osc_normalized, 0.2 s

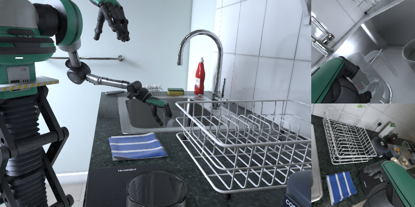R 423 83 483, 0 0 -100, 100 0 0, 96, tips 15 -12 123, 21 106 124, 4 106 125, -13 107 122, -28 104 102. L 392 454 106, 30 8 -95, -92 -25 -31, 10, tips 15 -31 124, 21 -58 126, 4 -56 125, -13 -52 122, -27 -58 109. Camera 928 -426 468, -54 80 -25, 83 56 3

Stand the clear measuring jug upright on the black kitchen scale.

[0.000, 0.000, 0.000, 0.000, 0.000, 0.000, -1.00, 0.000, 0.000, 0.000, 0.000, 0.000, 0.000, 0.000, 0.000, 0.000, 0.000, 0.000, 0.000, 0.000, 0.000, 0.000, 0.000, 0.000, 0.000, 0.000, 0.000, 0.000, 0.93, 0.001, -0.016, 0.000, 0.000, -0.004, 0.001, 0.000, 0.019, 0.000, 0.000, 0.000, 0.000, 0.000, 0.018, 0.000]
